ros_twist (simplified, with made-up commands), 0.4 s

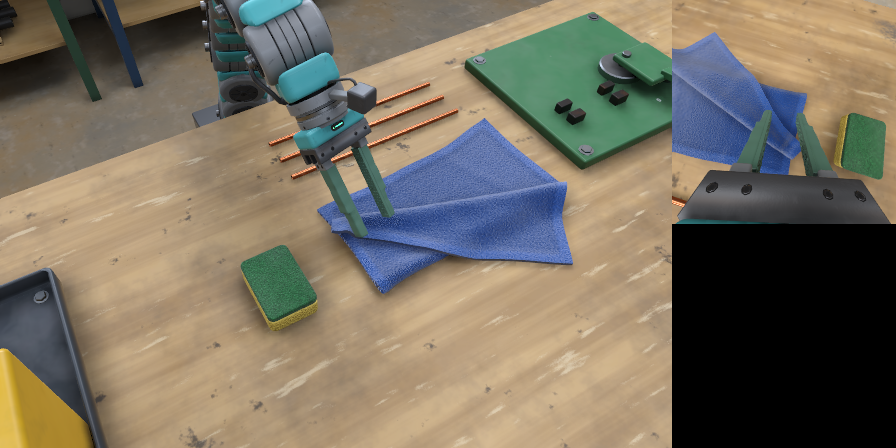R 642 -41 960, 59 14 -79, 22 -97 0, 36. Camera 1016 -287 1514, -55 29 -78, 48 88 -2

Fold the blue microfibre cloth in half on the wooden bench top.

twist: {linear: {x: 0.092, y: 0.198, z: 0.020}, angular: {x: 0.08, y: -0.28, z: 0.28}}
gripper: {position: 0.036}
